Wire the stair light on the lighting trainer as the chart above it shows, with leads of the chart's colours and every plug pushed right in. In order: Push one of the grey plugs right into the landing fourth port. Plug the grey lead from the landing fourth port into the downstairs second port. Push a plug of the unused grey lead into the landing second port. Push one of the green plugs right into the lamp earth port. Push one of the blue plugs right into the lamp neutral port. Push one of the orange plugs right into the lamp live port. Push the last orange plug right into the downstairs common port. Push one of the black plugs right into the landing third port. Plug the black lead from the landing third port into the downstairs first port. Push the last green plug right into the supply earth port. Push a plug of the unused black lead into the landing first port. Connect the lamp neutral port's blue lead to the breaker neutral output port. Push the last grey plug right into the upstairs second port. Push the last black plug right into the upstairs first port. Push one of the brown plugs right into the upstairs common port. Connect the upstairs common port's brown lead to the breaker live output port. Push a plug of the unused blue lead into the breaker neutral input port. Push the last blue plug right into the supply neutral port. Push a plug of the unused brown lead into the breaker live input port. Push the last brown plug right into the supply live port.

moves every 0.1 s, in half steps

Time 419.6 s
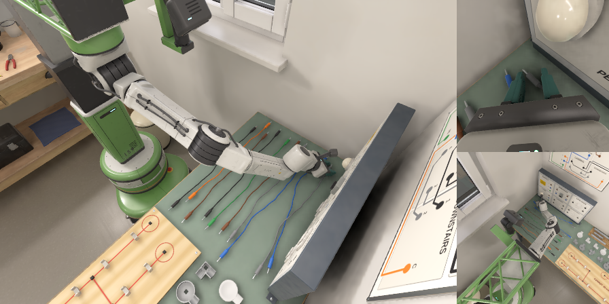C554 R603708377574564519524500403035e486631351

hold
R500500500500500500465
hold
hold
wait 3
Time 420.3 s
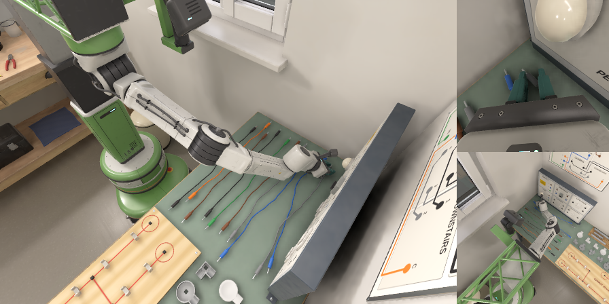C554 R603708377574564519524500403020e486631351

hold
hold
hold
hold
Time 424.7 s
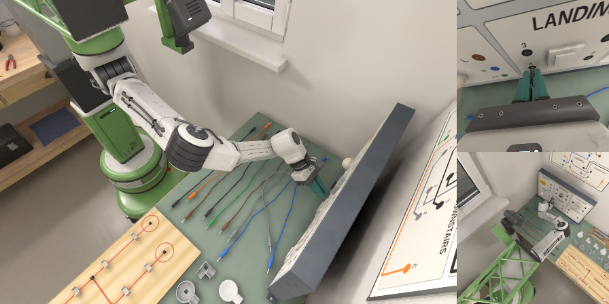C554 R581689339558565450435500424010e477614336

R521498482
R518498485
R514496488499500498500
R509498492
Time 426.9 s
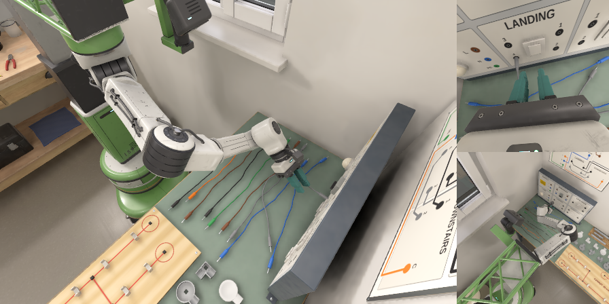C554 R563680341556564447431500428023e467606328

R374510447500542500500e448498463
R380518439500548500500
R389526437498552501500
R409536441500550503500
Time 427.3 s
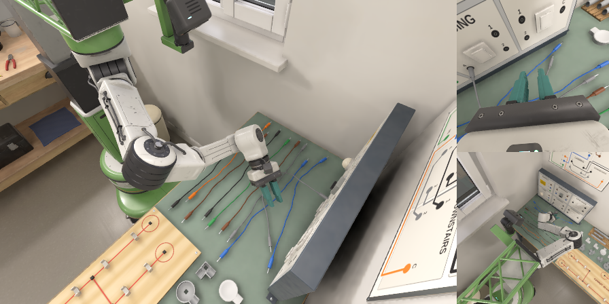C554 R535684328533564431410500457023e457608321

R435542450500542503500
R462538461500530500500
R483530477500518500500
R495518488
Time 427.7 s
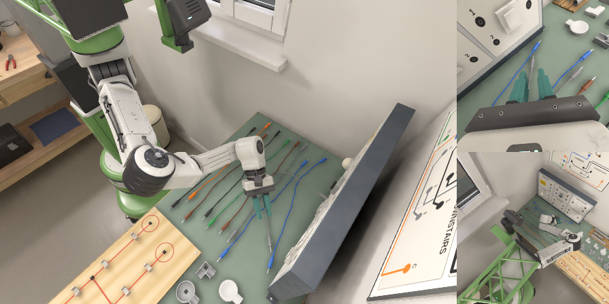C554 R529691321519564426403500475023e455615321

R502508496
R502502499
hold
hold
R504508492500506500500
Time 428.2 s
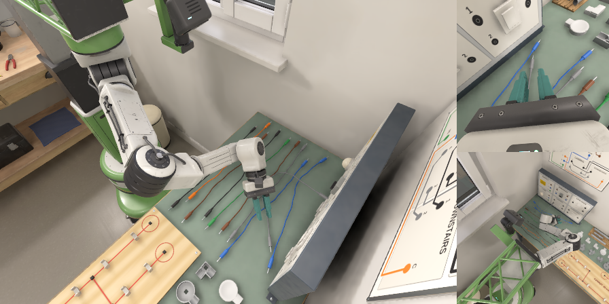C554 R529692320519564426403500475023e455616321

R509520479500514500500e520514512
R517538462500524500500
R524550448500530500500
R522550445500526500500
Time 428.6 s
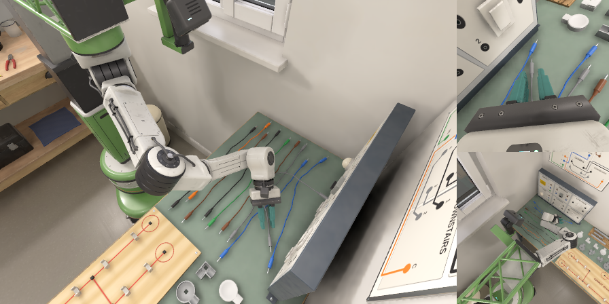C554 R532700313507565424400500491023e460622325

R513542450500518500500
R505532462
R500524479
R499512490
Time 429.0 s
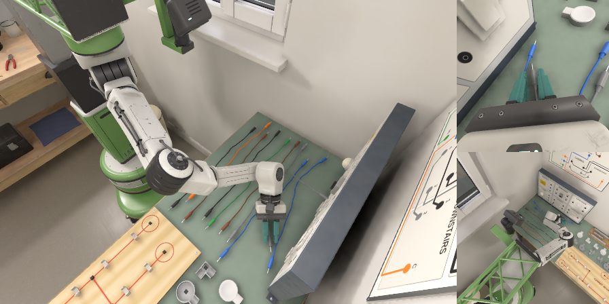C554 R534707305500565424400500499023e462627327

hold
R500502500500500500477
hold
hold
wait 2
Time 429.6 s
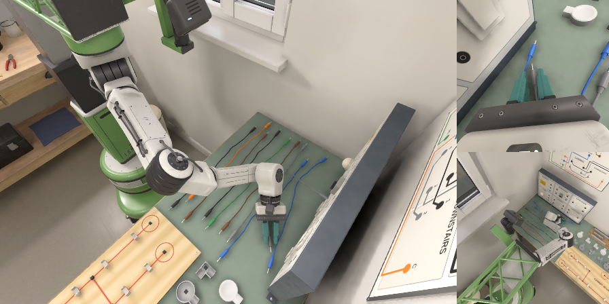C554 R534708304501564424400500499018e462628327

hold
hold
hold
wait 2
R498500507
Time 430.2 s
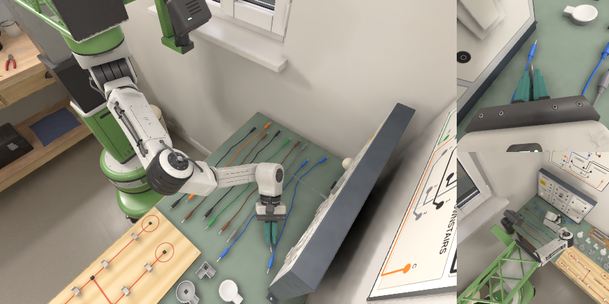C554 R534708304501564424400500499010e462628327

R498498520
R499496543500500500500
R499492558e516496510
R500486568500496500500
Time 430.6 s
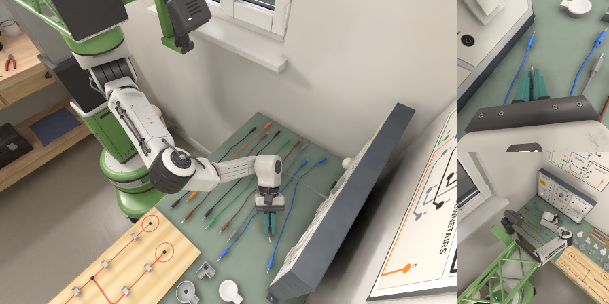C554 R534707314501564424400500499010e464628329

R500478568500490500500
R501458554500474500500
R503438537500460500500
R502428514500450500500
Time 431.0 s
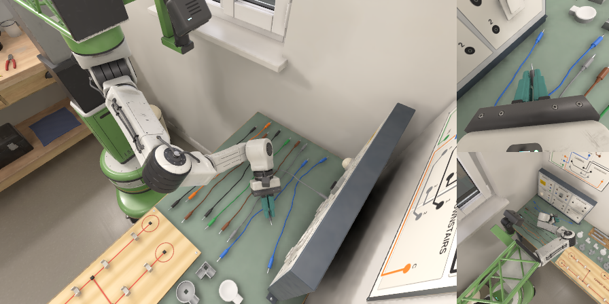C554 R534697324518565426403500477010e462621326

R503430497500446500500e440418457
R508446469500444500500e431422456
R517466449500442500500e414454457
R532488442500446500500
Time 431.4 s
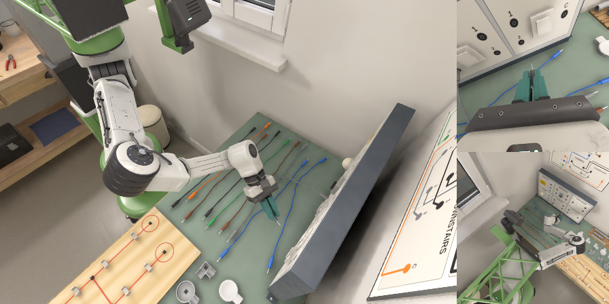C554 R537687317546565439420500440010e448607317

R541500447500452500500e442506478
R540506458500466500500
R533508467502480499500
R524506479
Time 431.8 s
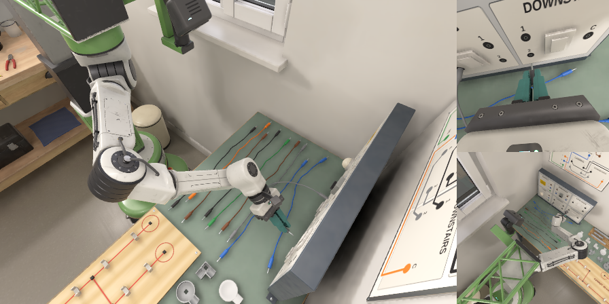C554 R545688309558565450435500424010e441608315

R515504487
hold
R503500497
hold
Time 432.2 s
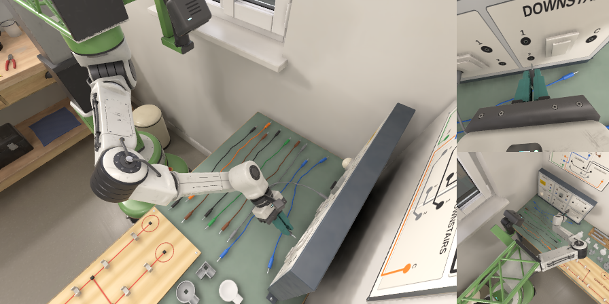C554 R546689308558565450435500424010e442609315

hold
hold
R506498495
R512500490
R517500486
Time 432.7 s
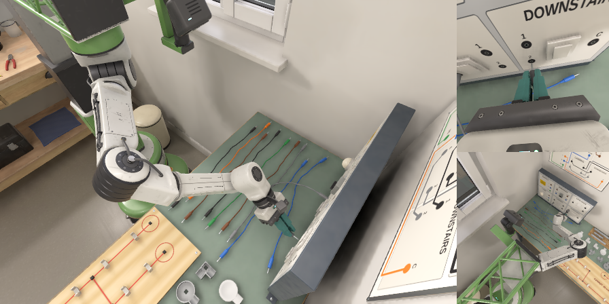C554 R548689307558565450435500424010e443609315

R516498484499500498500
R516498484
R518498485e507516502
R523498481e505518503
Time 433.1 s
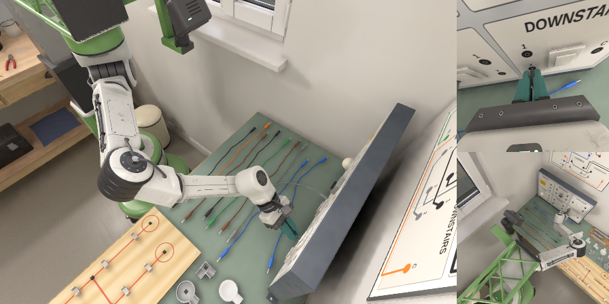C554 R551689304558565450435500424010e444611316

R521498482e505518503
R518498485e505512503
R514498488e504514502
R508498494
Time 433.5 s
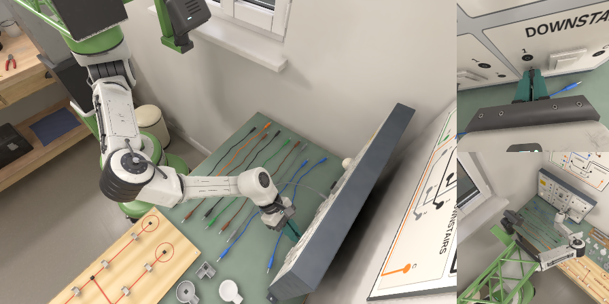C554 R552689303557565451435500424010e444612316

R503498497
R500498500
R498498501
hold
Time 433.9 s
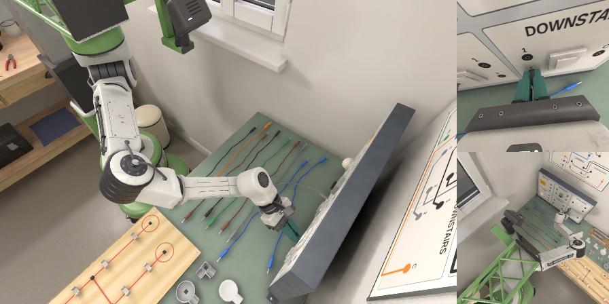C554 R552689303558564450435500424010e444613316

hold
R498498501500500500513
hold
hold
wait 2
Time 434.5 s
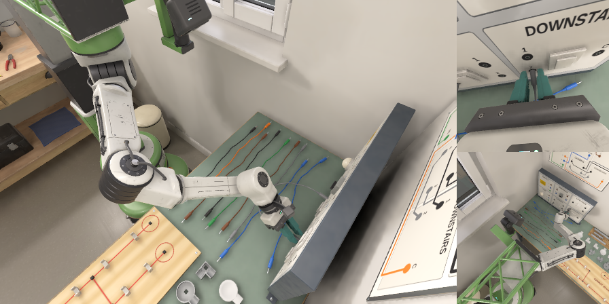C554 R552689303558564450435500424023e444613316

hold
R495494504
R486484512
R476470533
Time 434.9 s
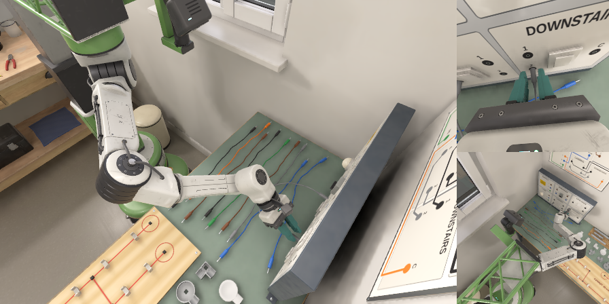C554 R550686305558564450435500424023e442612315

R468460561
R478464589500494500509
R502482614500484500500
R523500630500472500500
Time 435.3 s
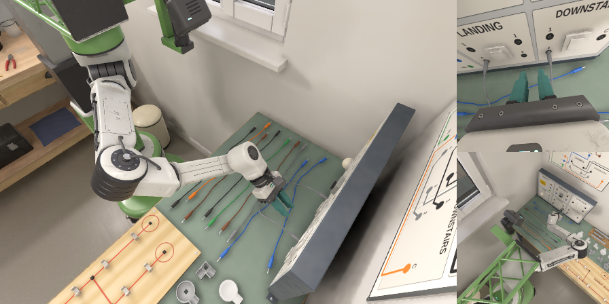C554 R548681325562564455441500419023e442608315

R534510633500462500500
R537514631500456500500e545510517
R540518631500452500500
R540518631500450500500
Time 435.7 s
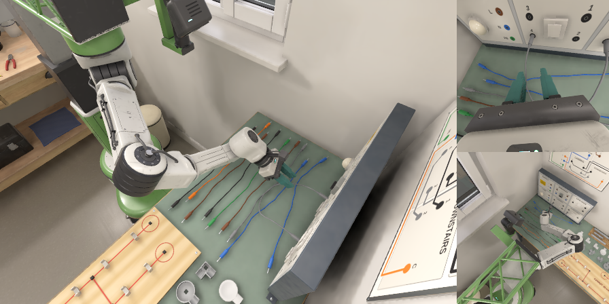C554 R556684353573564477470500405032e451610319

R540518628500450500500
R541520630500450500500
R541524630500450500500
R542526624500452500500
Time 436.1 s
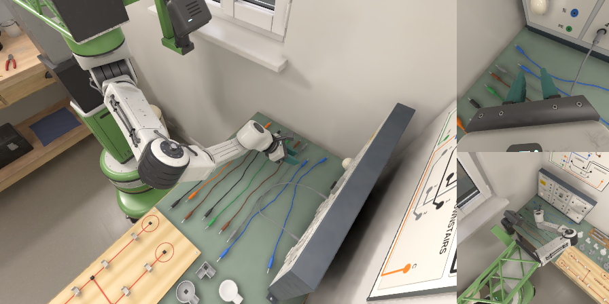C554 R565689381576564504506499400032e463614325

R541530617500452500500
R538534598503454500500
R533538574503460500500
R526534546500472500500
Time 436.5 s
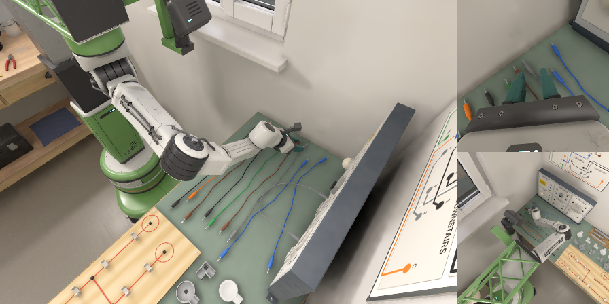C554 R573697400571564528536500407032e473620333

R517526523500486500500
R508516509500494500500
hold
R500502500
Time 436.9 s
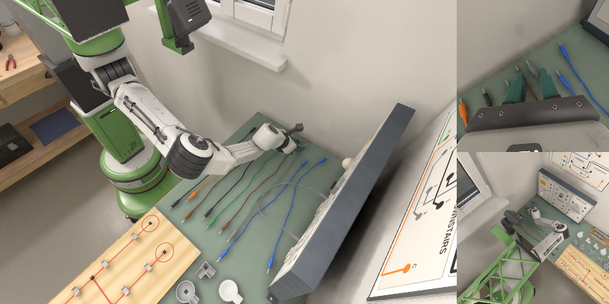C554 R574700402570564531540500409032e475623336

R500500500
hold
hold
R518512509500502500500
R534524516
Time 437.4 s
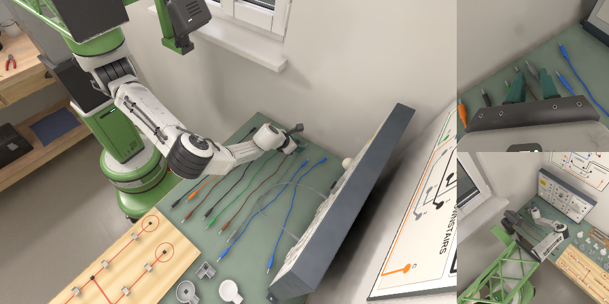C554 R576701402570564530540500408032e476624337

R538530520500502500500
R533526514
R521524509500502500500
R508518504
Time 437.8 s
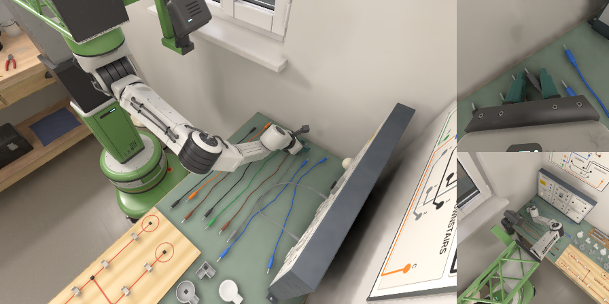C554 R583707405570564530539500408032e481629344

hold
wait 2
R500502500500500500468
hold
hold
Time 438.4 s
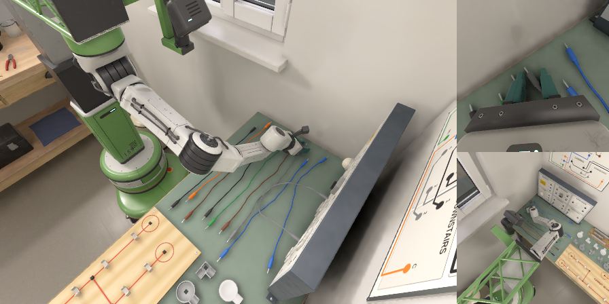C554 R582708406571564530539500408029e481631344

hold
hold
hold
hold
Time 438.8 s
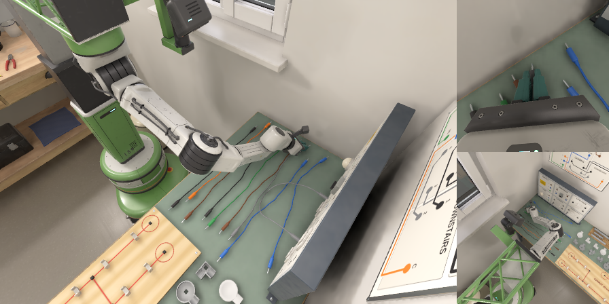C554 R582708406571564530539500408010e481631344

hold
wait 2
R497484497
R492464491500504500500
R481434471500512500500
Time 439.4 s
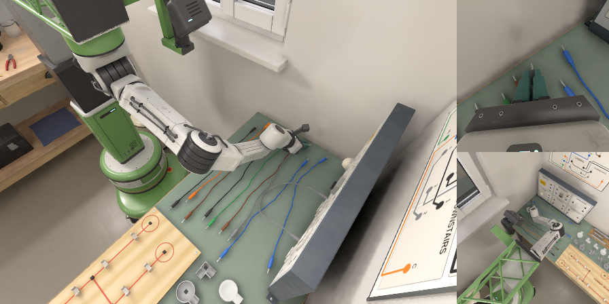C554 R582704405571564529538500407010e480627343

R466416447500524500500
R455414415500538500500
R447426393500548500500
R444440377500552500500
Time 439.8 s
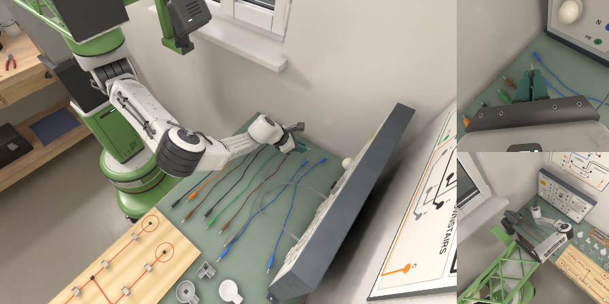C554 R571686386576564507509500400010e472612332

R442452369500554500500
R439470366500556500500
R438488364500556500500
R439504363498556501500
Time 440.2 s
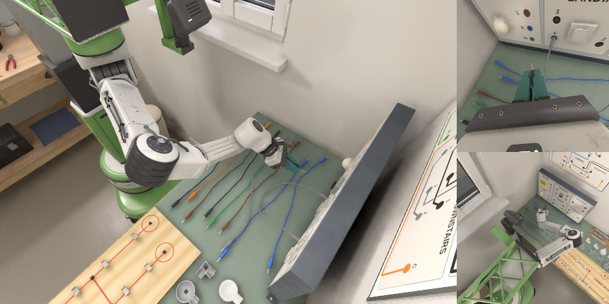C554 R559681357573564477469501405010e458607322

R444518362498554501500
R459528365500552500500
R478532372500546500500
R507526400500532500500
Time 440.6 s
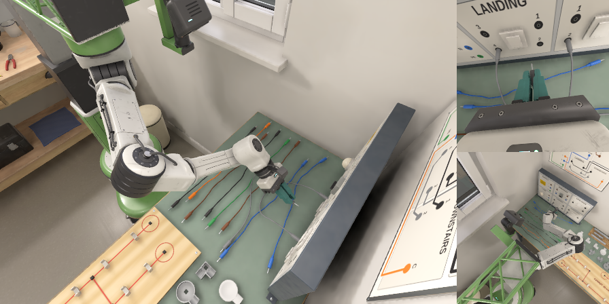C554 R552686330560564453439500421010e450611318

R529518426498518501500
R532512457
R522506476
R511502491
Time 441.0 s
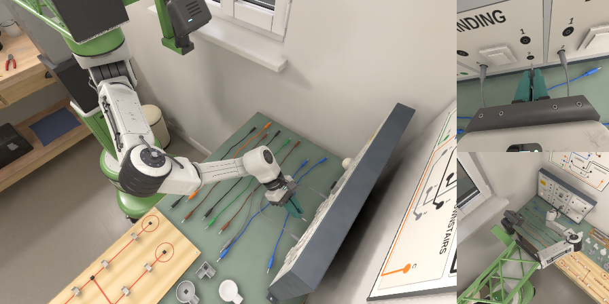C554 R557689321558564450435500424010e453613320

R506500498
Re501496502
hold
hold
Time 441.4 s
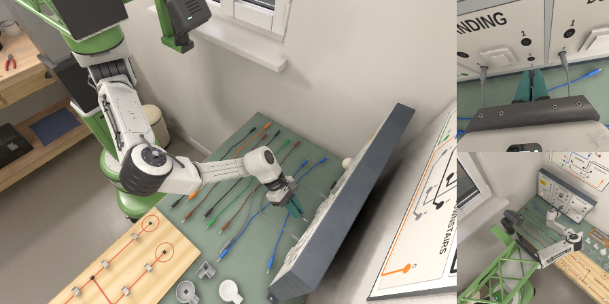C554 R558689321558565450435500424010e454613320

hold
hold
R506498495
R514500488
R517500486
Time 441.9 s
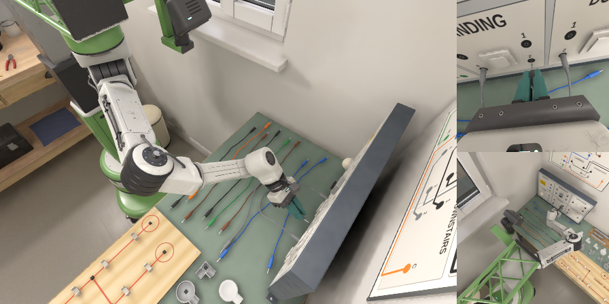C554 R559689320558565450435500424010e454613320

R515500487
R517498486
R518498485
R523498481500500497500
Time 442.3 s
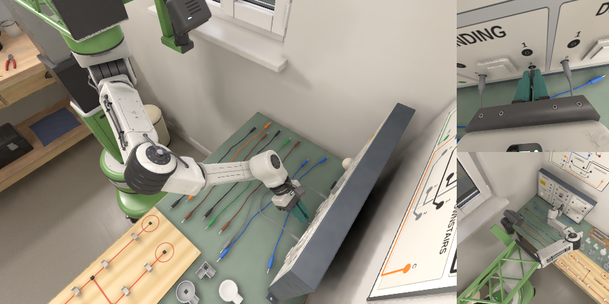C554 R562689317558565450435500424010e456613321

R523498481
R521500482
R514500488
R509498492
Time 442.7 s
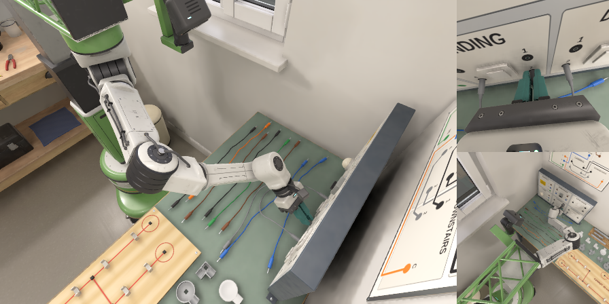C554 R563689316557566451435500424010e457614322

R503498497
R500498500
R498498501
hold
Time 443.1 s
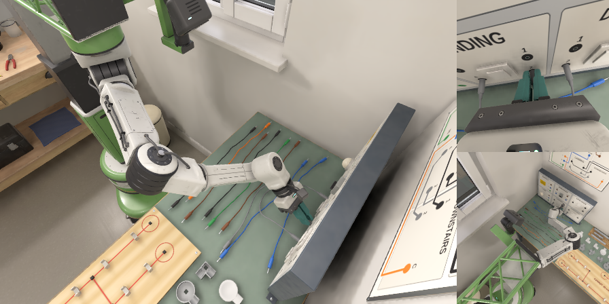C554 R563689316558565450435500424010e456614321

hold
R498498501500500500513
hold
hold
hold
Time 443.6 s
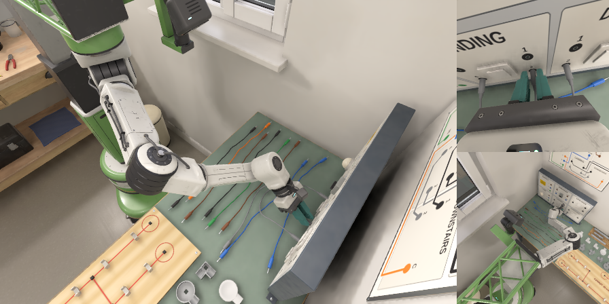C554 R563689316558565451435501424022e456614321

hold
hold
R495494504
R486484512e493482495
R470466530e489468491
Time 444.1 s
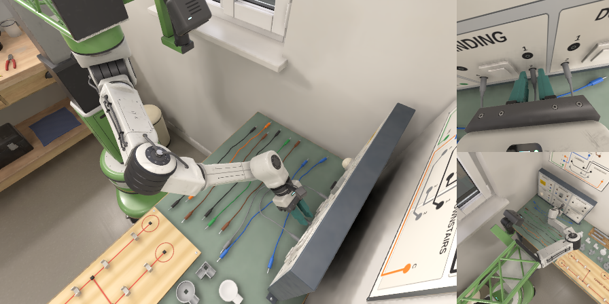C554 R562687317558564450435501424023e455613321

R457450555e483456489
R452444582500496500503
R453446605500488500500
R460454623498474501500
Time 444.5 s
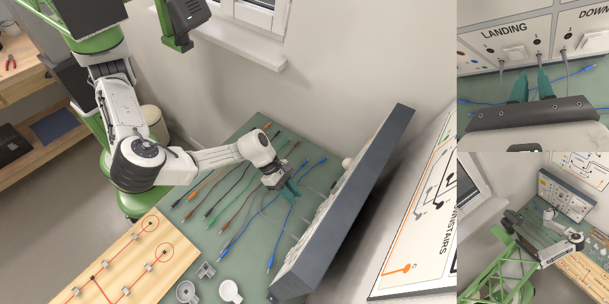C554 R552677333560564453438501422023e452604319

R468458629498458501500
R474468634500446500500
R480480640500440500500e497476500
R489498642500436500500
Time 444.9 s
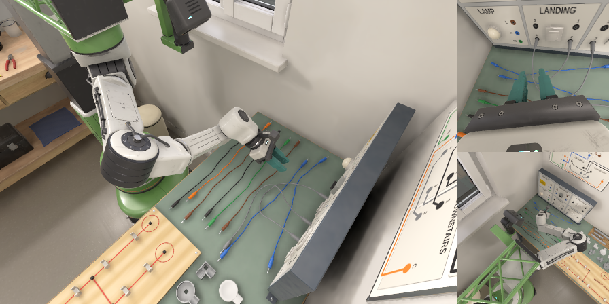C554 R547670361573564476469500405026e450598319

R499518642501436502500
R513544633501436502500
R526564624502434499500
R532580609502434499500
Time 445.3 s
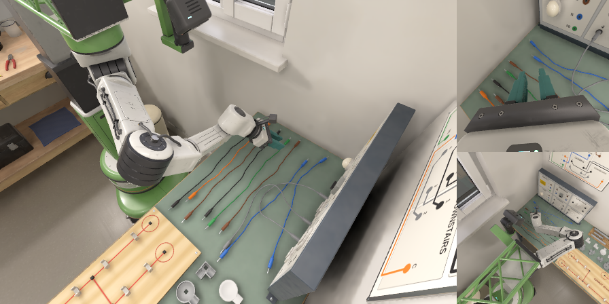C554 R549678389576564511515500401026e457605322

R534586597500434500500
R533582579500440500500
R528572558500448500500
R519556539501462502500
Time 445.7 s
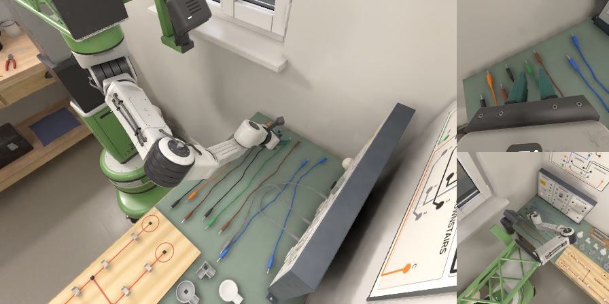C554 R556694406565564541554499416026e466617328

R514538522501480502500
R508520509500492500500
R504508502
hold
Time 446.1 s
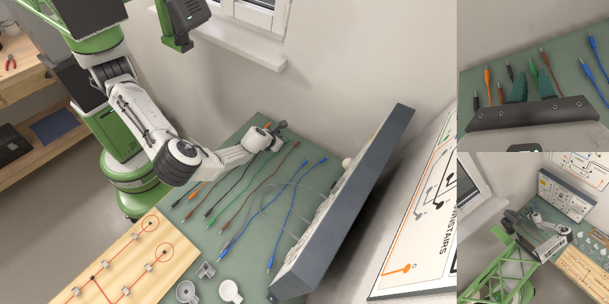C554 R558700409560564547562500422026e468621330

hold
hold
R516512513
R529524525500498500500
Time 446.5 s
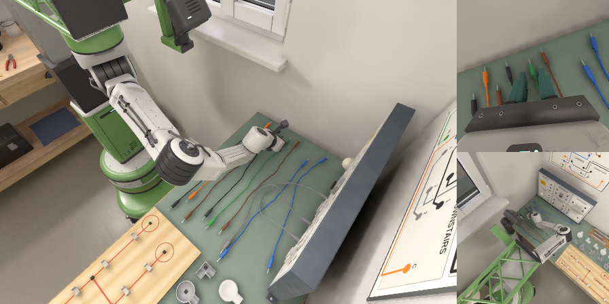C554 R560701410560564548562500422026e470622331

R533530530
R529528522
R517524514
R507518505
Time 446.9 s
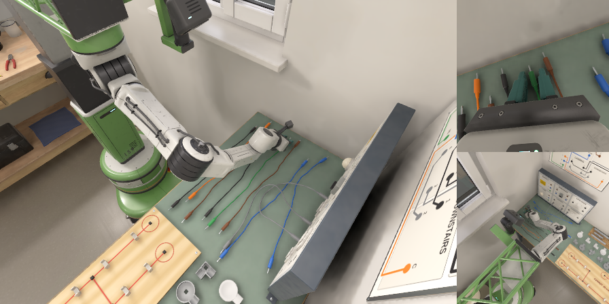C554 R565707414560564548563500422026e475628337

hold
R500502500
R500502500500500500474
hold
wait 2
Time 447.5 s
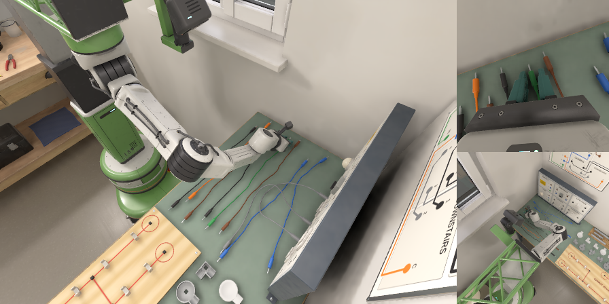C554 R565708414560564548563500422020e474629338

hold
hold
hold
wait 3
R499488498
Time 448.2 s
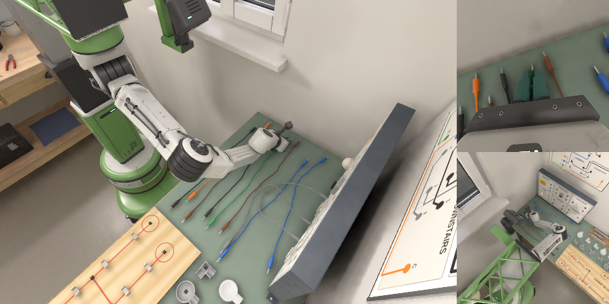C554 R565708414560564548563500422010e474629338

R495468494500504500500
R490436485500516500500
R485412476500530500500
R482396463500546500500e487420475
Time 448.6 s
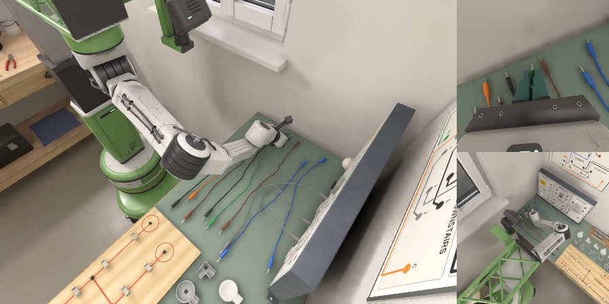C554 R563696411565564541554500416010e473618334

R483396449500560500500
R494418424500566500500
R510450400500568500500
R529496389500570500500
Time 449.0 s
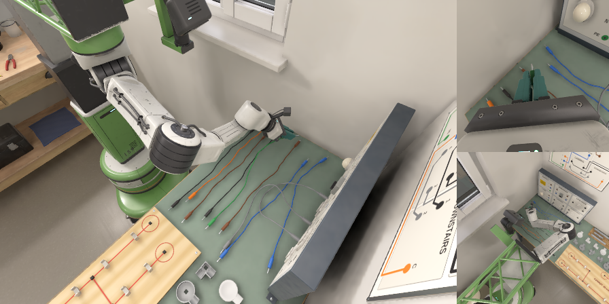C554 R562679396576564509511501401010e470606330

R543534393500570500500
R553552398499570498500
R558552399497570500500
R565544406498564501500
